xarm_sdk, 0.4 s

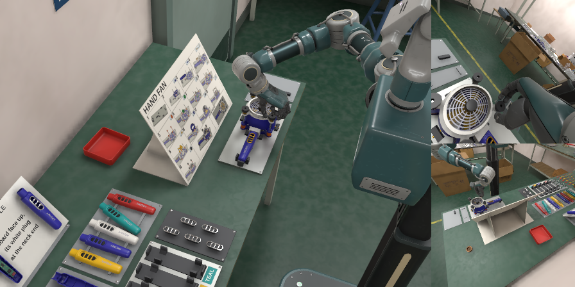R 376 -314 858, 0 -1 -100, -94 -35 0, 28, tips 15 25 125, 23 68 126, 6 68 125, -10 40 66, -21 39 59. Base. Camera 181 906 1963, 21 -66 -72, -94 -35 5
arm.set_servo_cartesian([376.1, -314.0, 857.5, 179.8, -0.5, -69.8])
arm.set_gripper_position(247)
arm.move_thumb(14.9, 25.3, 124.7)
arm.move_index(23.4, 68.4, 126.0)
arm.move_middle(6.5, 68.0, 125.3)
arm.move_ring(-9.5, 40.4, 65.9)
arm.move_little(-21.0, 38.9, 59.4)
base.move(0.0, 0.0, 0.0)

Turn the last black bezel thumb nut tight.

arm.set_servo_cartesian([376.1, -313.9, 857.4, 179.8, -0.5, -69.9])
arm.set_gripper_position(43)
arm.move_thumb(14.9, 31.8, 123.6)
arm.move_index(23.7, 59.9, 124.9)
arm.move_middle(6.5, 60.7, 125.0)
arm.move_ring(-9.6, 40.3, 65.2)
arm.move_little(-20.8, 38.9, 59.5)
base.move(0.2, 0.2, 0.0)
